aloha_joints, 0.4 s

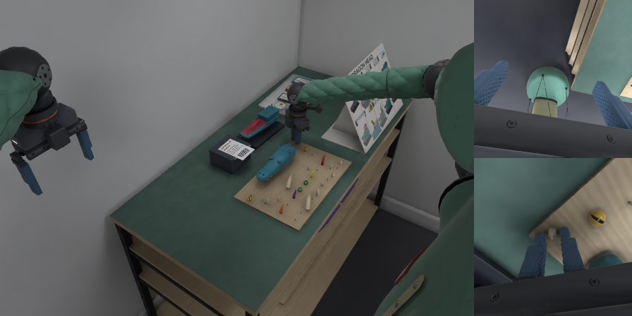R joints 57 70 -79 72 86 -67 -57, 726 -763 29, 0 0 -100, -86 51 0, 19. L joints 101 38 -88 100 100 -97 63, 784 115 498, 0 0 -100, 0 -100 0, 110. Torso joints 768. Base. Camera 153 374 1007, 46 -60 -65, -81 -58 -4
[1.759, 0.656, -1.531, 1.740, 1.740, -1.694, 1.098, 1.00, 0.992, 1.221, -1.383, 1.256, 1.494, -1.164, -1.003, 0.18, 0.768, 0.000, 0.000, 0.000]

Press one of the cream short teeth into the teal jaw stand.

[1.759, 0.657, -1.531, 1.742, 1.739, -1.693, 1.099, 1.00, 0.983, 1.219, -1.376, 1.254, 1.490, -1.160, -1.004, 0.18, 0.769, 0.000, 0.000, 0.000]
